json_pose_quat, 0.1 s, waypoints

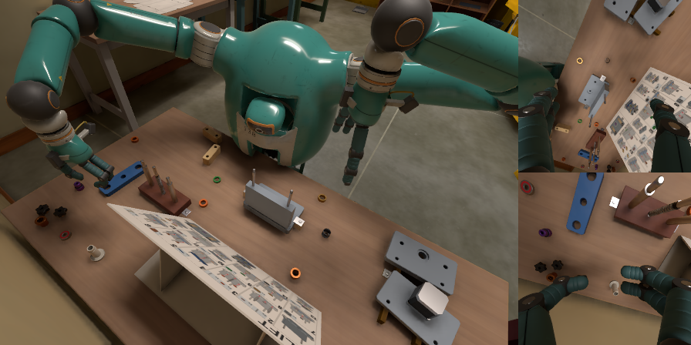R 493 -341 159, 0 1 -100, -15 99 1, 40, tips 0 -29 129, 12 28 130, -12 28 130. L 319 224 333, 1 0 -100, 98 22 0, 126, tips 0 75 145, 12 -74 147, -12 -74 147. Base. Camera 736 170 682, -63 -19 -75, -34 94 6
{"right": {"position": [0.493, -0.341, 0.159], "rotation": [0.000, 0.074, -0.997, -0.006], "gripper": 0.040, "thumb": [0.000, -0.029, 0.129], "index": [0.012, 0.028, 0.130], "middle": [-0.012, 0.028, 0.130]}, "left": {"position": [0.319, 0.224, 0.333], "rotation": [0.004, 0.626, 0.779, 0.000], "gripper": 0.126, "thumb": [0.000, 0.075, 0.145], "index": [0.012, -0.074, 0.147], "middle": [-0.012, -0.074, 0.147]}, "base": [0.000, 0.000, 0.000]}

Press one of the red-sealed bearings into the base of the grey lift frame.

{"right": {"position": [0.543, -0.374, 0.109], "rotation": [-0.002, -0.092, -0.996, -0.007], "gripper": 0.041, "index": [0.012, 0.029, 0.131], "middle": [-0.012, 0.029, 0.131]}, "left": {"position": [0.319, 0.224, 0.334]}}
